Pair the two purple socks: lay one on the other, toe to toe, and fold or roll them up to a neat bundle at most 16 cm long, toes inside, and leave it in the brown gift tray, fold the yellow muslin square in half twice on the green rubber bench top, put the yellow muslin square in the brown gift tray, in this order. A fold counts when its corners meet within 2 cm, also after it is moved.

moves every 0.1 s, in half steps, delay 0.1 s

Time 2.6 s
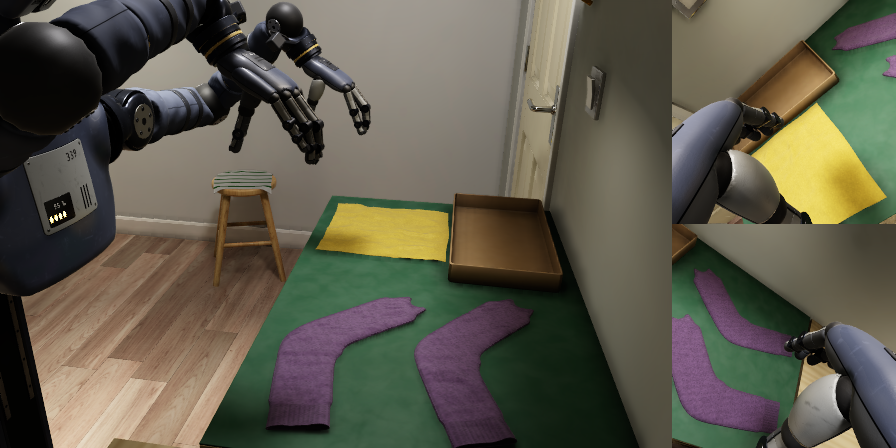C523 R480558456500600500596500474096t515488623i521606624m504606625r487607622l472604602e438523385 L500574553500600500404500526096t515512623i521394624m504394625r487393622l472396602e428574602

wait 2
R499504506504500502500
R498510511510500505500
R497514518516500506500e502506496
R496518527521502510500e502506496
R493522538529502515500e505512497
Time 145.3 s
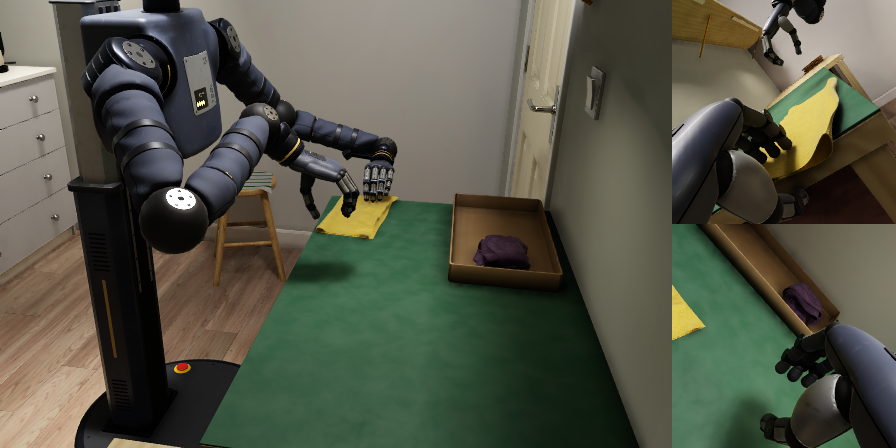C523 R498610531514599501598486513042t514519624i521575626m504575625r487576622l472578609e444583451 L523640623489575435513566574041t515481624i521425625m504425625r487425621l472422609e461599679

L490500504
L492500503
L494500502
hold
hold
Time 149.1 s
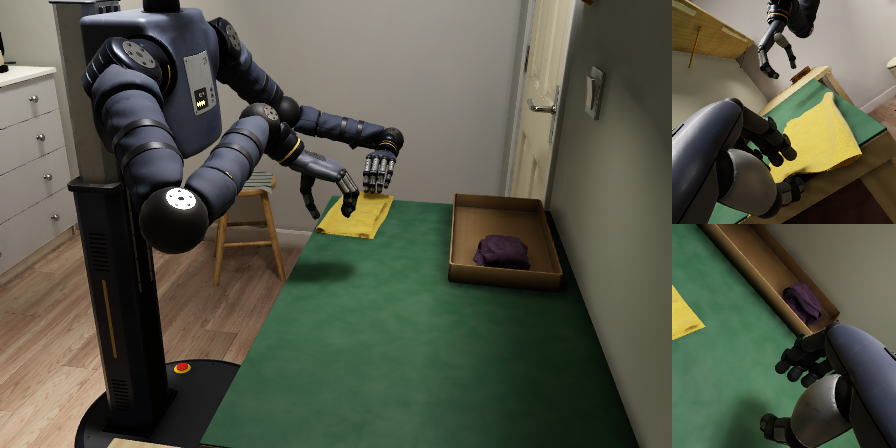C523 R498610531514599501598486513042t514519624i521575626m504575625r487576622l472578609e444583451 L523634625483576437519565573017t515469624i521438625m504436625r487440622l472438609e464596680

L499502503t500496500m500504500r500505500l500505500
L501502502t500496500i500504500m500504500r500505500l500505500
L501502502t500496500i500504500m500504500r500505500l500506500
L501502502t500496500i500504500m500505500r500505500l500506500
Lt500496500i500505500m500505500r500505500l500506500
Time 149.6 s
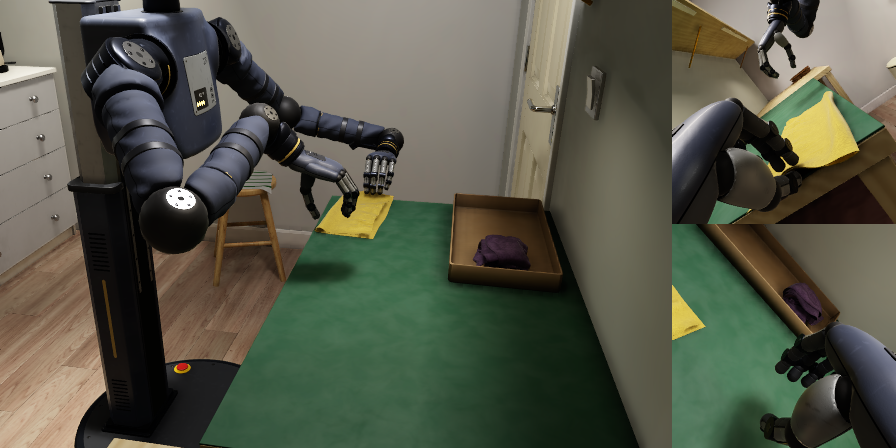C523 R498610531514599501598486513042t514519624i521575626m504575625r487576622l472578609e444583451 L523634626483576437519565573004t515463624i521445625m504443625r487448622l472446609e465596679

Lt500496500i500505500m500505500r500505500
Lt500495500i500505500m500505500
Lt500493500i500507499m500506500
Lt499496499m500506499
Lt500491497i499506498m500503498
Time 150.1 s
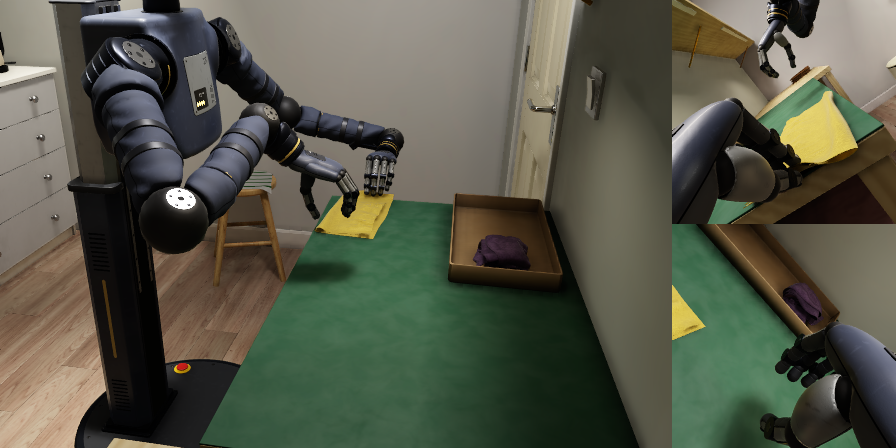C523 R498610531514599501598486513042t514519624i521575626m504575625r487576622l472578609e444583451 L523634626483576437519565573000t516463626i522448626m504448627r487453622l472451609e465596679

Lt500485495i498508497m500504497
Lt501480494i498509497m501505497
hold
hold
hold
hold
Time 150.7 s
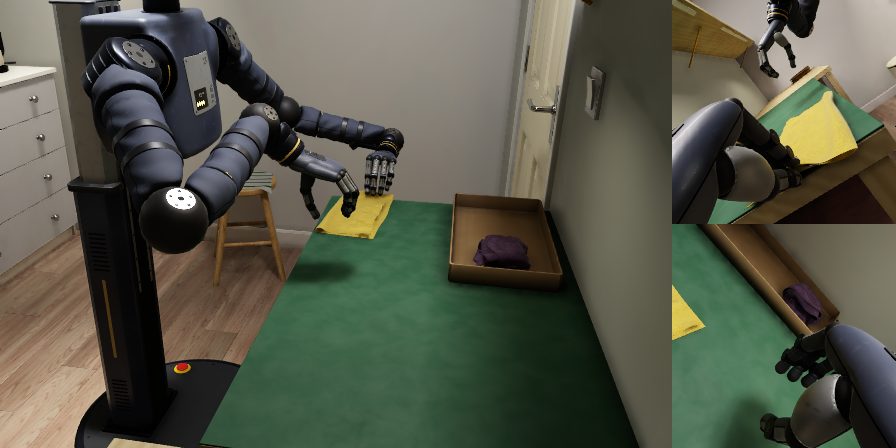C523 R498610531514599501598486513042t514519624i521575626m504575625r487576622l472578609e444583451 L523634626483576437519565573000t515462626i521448626m505448626r487453622l472451609e465596679

L496476486514500496500
L492454472528500492500t501483494e487466539
L490446466534500490500t501484495e492458540
L491450463532500491500e502462529
L489456460532500491500i500510497m500505498
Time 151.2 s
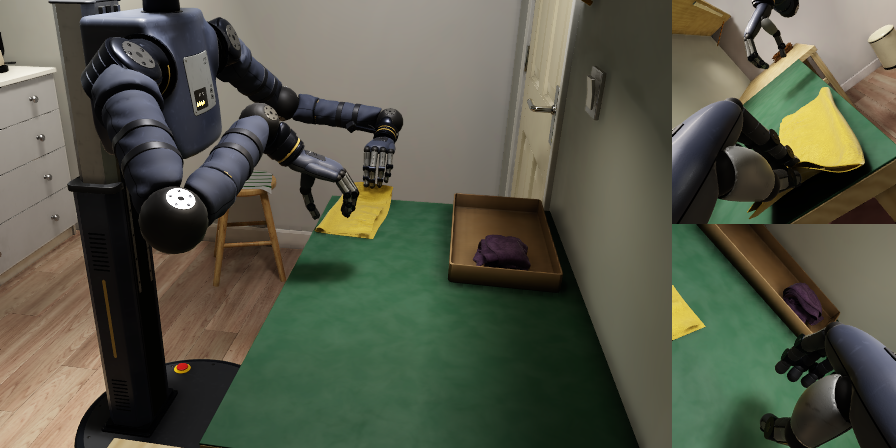C523 R498610531514599501598486513042t514519624i521575626m504575625r487576622l472578609e444583451 L522626621488588453522548585000t515462626i521448626m505448626r487453622l472451609e463591685

L489460457533500493500
L487464454533500493500
L485468450532500491500t501485495
L485472446531500490500
L485476443532500491500
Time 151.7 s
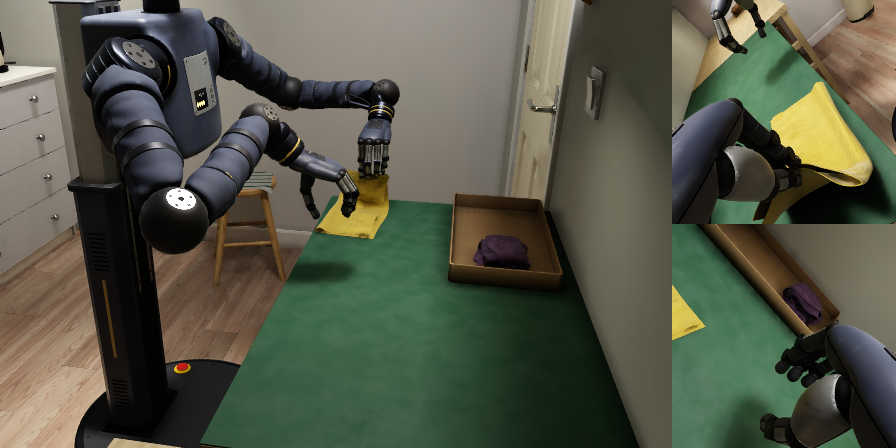C523 R498610531514599501598486513042t514519624i521575626m504575625r487576622l472578609e444583451 L519617609495598483525518595000t515462626i522449626m504448627r487453622l472451609e468584687

L485482439532500491500
L481488434532500491500
L479498426535500492500
L476510418535500492500
L476522413534500490500
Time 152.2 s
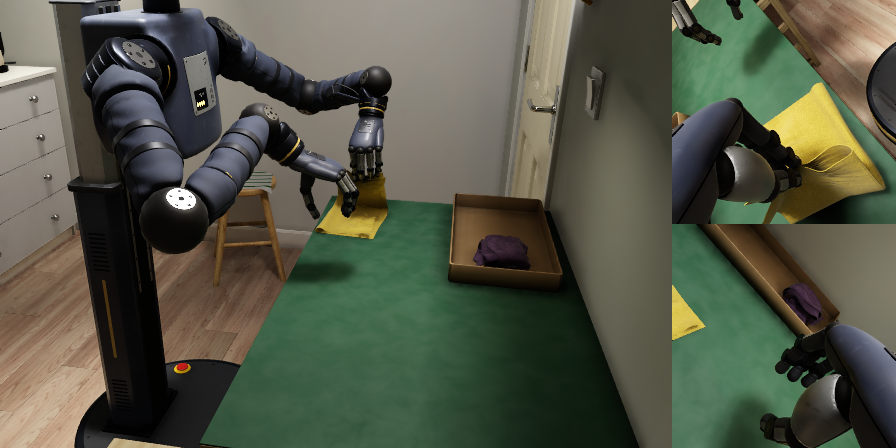C523 R498610531514599501598486513042t514519624i521575626m504575625r487576622l472578609e444583451 L514614593503599515525485596000t515462626i522449626m504448627r487453622l472451609e482584675

L477532415532500491500
L481540425526500493500
L481544436518500495500
L483548447512500497500
L487550456510500496500
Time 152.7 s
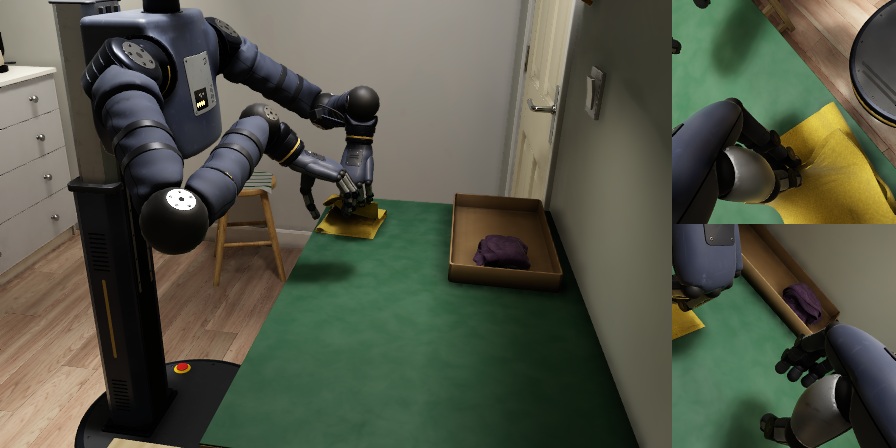C523 R498610531514599501598486513042t514519624i521575626m504575625r487576622l472578609e444583451 L509624573509592539524460589000t515462626i522449626m504448627r487453622l472451609e494588651

L491544468
L495534477
L497518488
L498506497
hold
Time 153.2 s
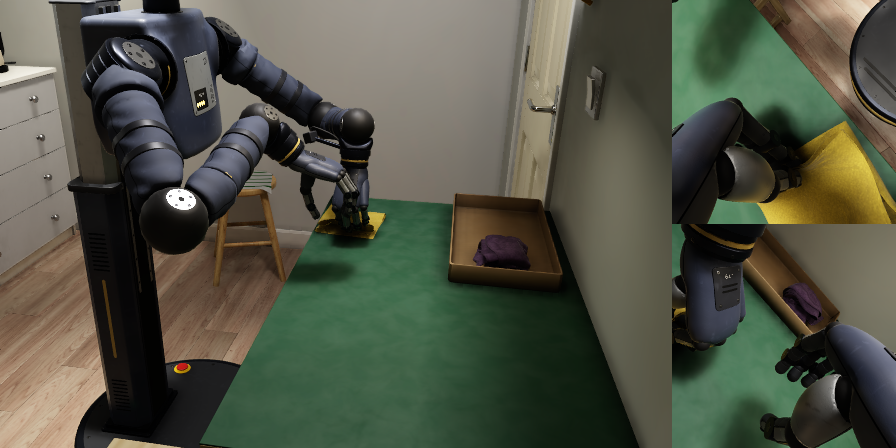C523 R498610531514599501598486513042t514519624i521575626m504575625r487576622l472578609e444583451 L507632567510590541523457587000t515462626i522449626m504448627r487453622l472451609e494592643

hold
Li498508497
Lt500491497i499503499m500500498r500495500l499496500
Lt500501498i500491501m500492499r500491500l499488501
Lt500508499i500486501m500490499r500480502l500486500
Lt500510499i500486499m500488499r500486500l501486500
Lm500493500l501492499
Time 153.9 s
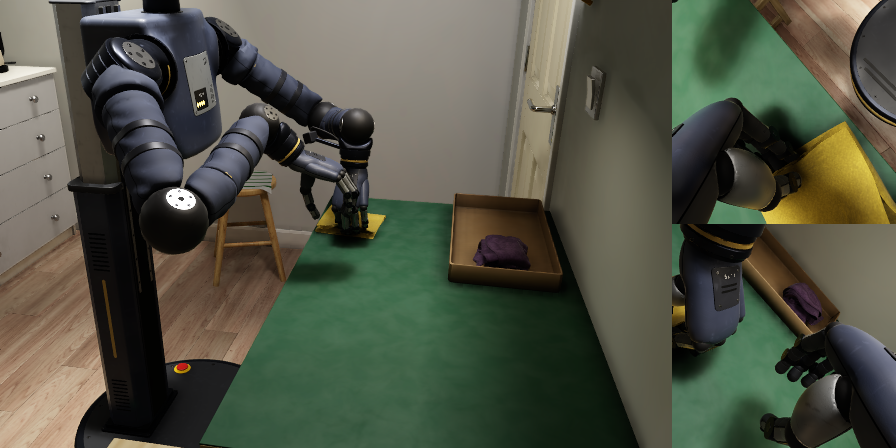C523 R498610531514599501598486513042t514519624i521575626m504575625r487576622l472578609e444583451 L507633567510591541523458588011t515466625i521440627m504440625r487438623l471439610e494592643

Lt500504500i500496499r500498499
Lt500501500l501498500
L499498498t500503500i500497500m500497500r500496500l500496500
L497488488489500502500t500507500i500493500m500493500r500493500l500492500
L493478478480500506500i500494500
L494470483478500507500
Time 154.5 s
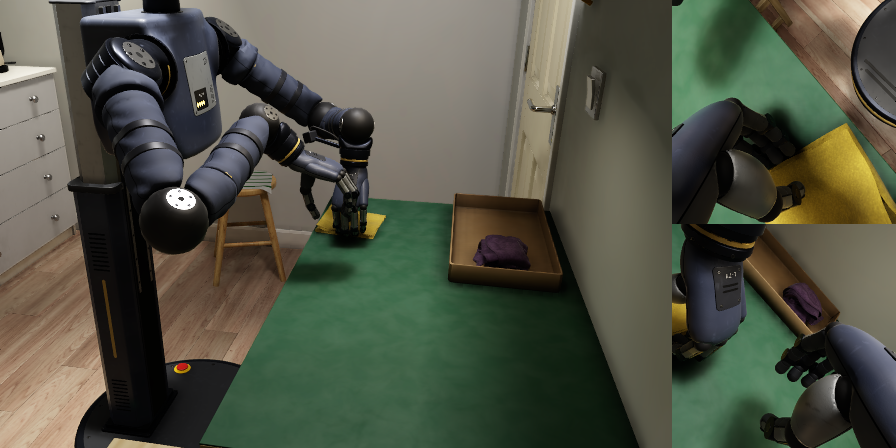C523 R498610531514599501598486513042t514519624i521575626m504575625r487576622l472578609e444583451 L507632566510592539523460589029t515475624i521431625m504431625r487431622l472429609e494593643

L497464495482500505500
L500452514485500502500
L500442531488500503500
L502452544490500504500
L503470553490500504500t500499500i500501500m500501500l500501500
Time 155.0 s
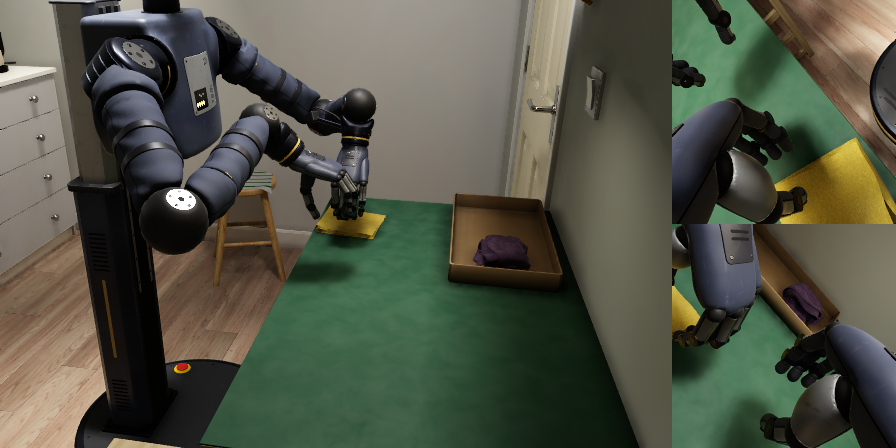C523 R498610531514599502598486513042t514519624i521575626m504575625r487576622l472578609e444583451 L506620566506597523525476594037t515479624i521428626m504428625r487427622l472425609e493591649

L504488559488500503500
L506500562484500505500t500498500r500501500l500502500
L508506568482500505500i500501500m500501500
L511510573480500506500r500503500l500502500
L512518578478502507500t501495499i500503499m500502499
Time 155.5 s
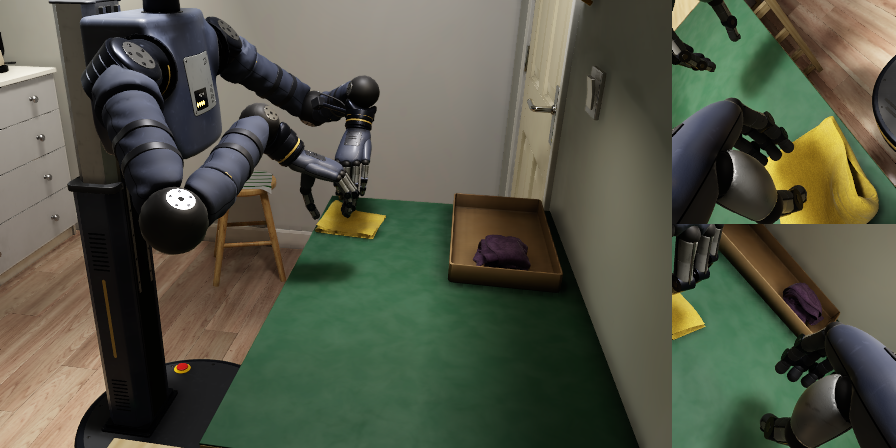C523 R498610531514599502598486513042t514519624i521575626m504575625r487576622l472578609e444583451 L507617581503599510525490596034t515477624i521429626m504429625r487428622l472426609e484590667

L513524577478500507500t500499500i500501500m500501500
L508516550486500504500t500496500i500502500m500501500
L504506517t500493499i500504500m500502500
Lt500501500i499500500m500501500
R501500497 L501500497i500499500
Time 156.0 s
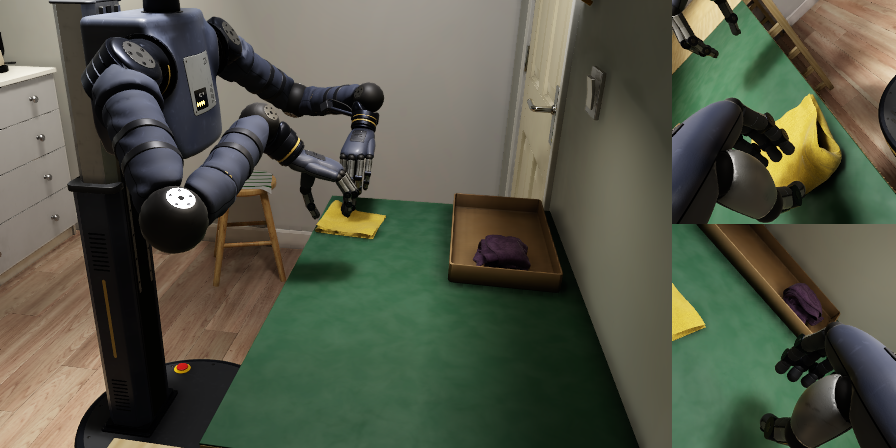C523 R498610531514599501598486513042t514519624i521575626m504575625r487576622l472578609e444583451 L510621596498600495526505596026t515472624i521432625m504431625r487430622l472428609e473588682

L500504500i500498500
L501526497
L503550493
L503554493
L502546496
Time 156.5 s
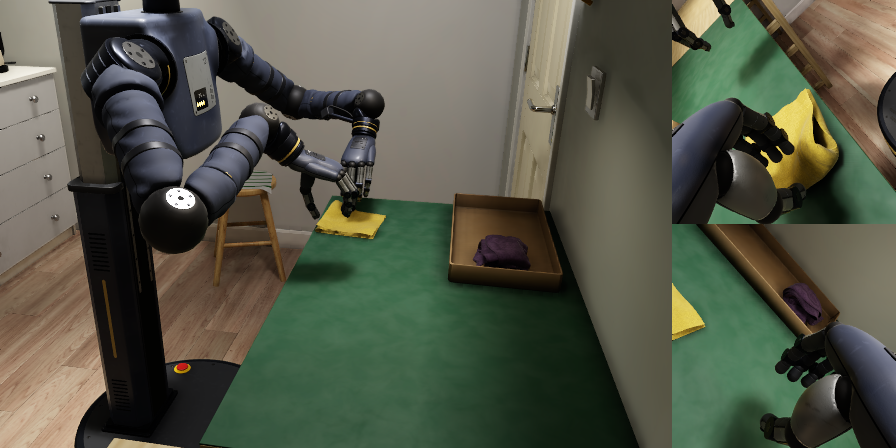C523 R498610531514599501598486513042t514519624i521575626m504575625r487576622l472578609e444583451 L510626595498600496526505596029t515475624i521431625m504431625r487430622l472428609e472590680

L499534498
L497526499
L498514501
L500504500
hold
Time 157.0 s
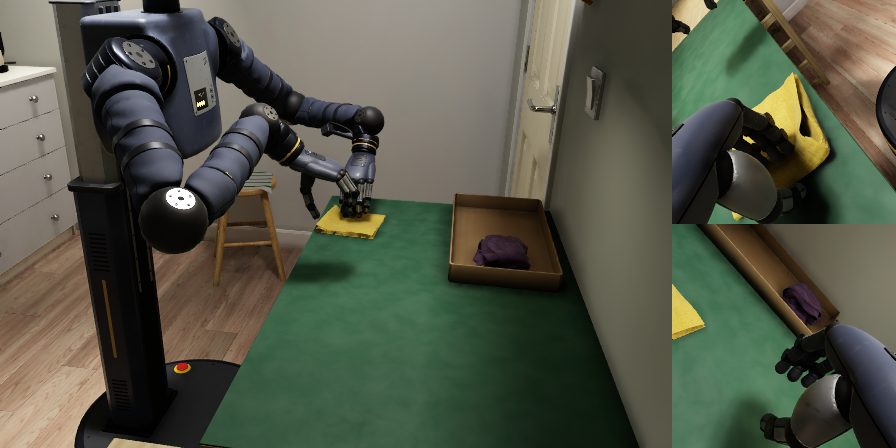C523 R498610531514599501598486513042t514519624i521575626m504575625r487576622l472578609e444583451 L510635594498600495526505596029t515475624i521431625m504431625r487430622l472428609e470592679

hold
L500502500t500498500r500506500l500506500
L501502497t500493499i500503500m500501500
L498502494t501490498i500505499m500503499
L497502492t501488497i500506499m500503499l501502500
L498500494t500493498i500504499r500501500l500502500
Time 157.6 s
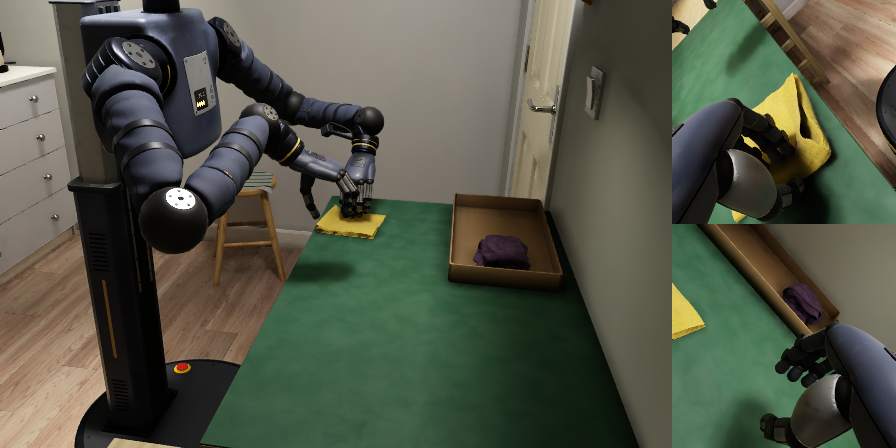C523 R498610531514599501598486513042t514519624i521575626m504575625r487576622l472578609e444583451 L510635594498600496526505596019t516468623i521434625m504433624r487436622l472433609e471593679

L500500496t500494499i500504499m500502500r500502500l500502500
L500500496m500502500l500502500
L498502494m500502500
L497504492t500496499i500503500m500503500r500502500l500502500
L497502492t500495499
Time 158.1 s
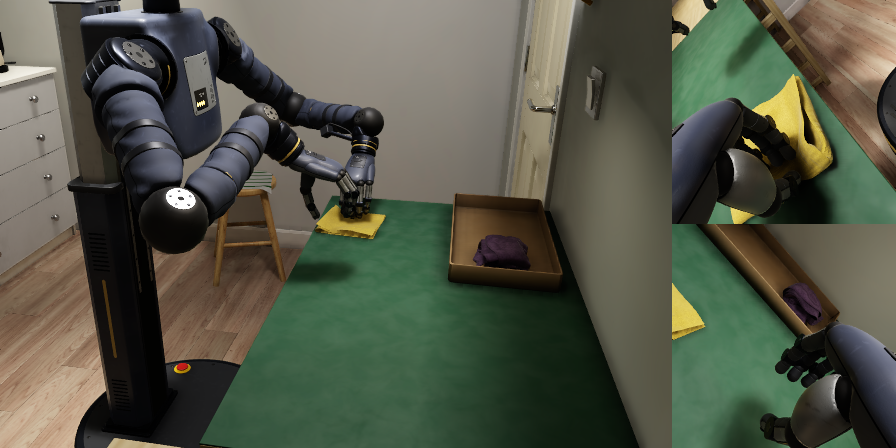C523 R498610531514599501598486513042t514519624i521575626m504575625r487576622l472578609e444583451 L510635592498600496526505596011t516463622i521438624m504437624r487438622l472436609e471593678

L497502492i500503500r500502500l500502500
L497504492t501494499i500503500m500502500r500502500l500502500
L497504492r500502500l500502500
L497504492t501493498i500503499m500502500r500502500l500502500
Lt501492498i500503499m500502500r500502500l500502500
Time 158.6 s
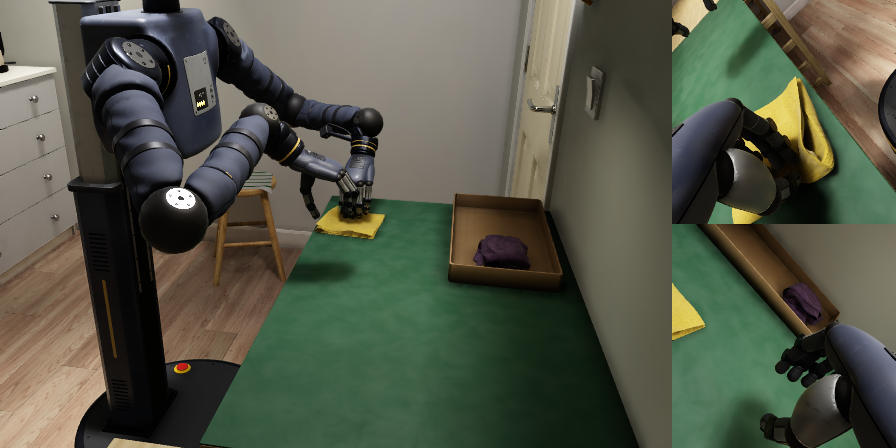C523 R498610531514599501598486513042t514519624i521575626m504575625r487576622l472578609e444583451 L509635591499600496526505596009t515464623i521441624m504440624r487441622l472439609e471594677

L498502497t501491497
L498502497m500502500
Lt501493498i500502500r500501500l500501500
hold
Lt501493498m500501500r500501500
Li499503499m500502500r500501500l501501500
L497496499r500501500
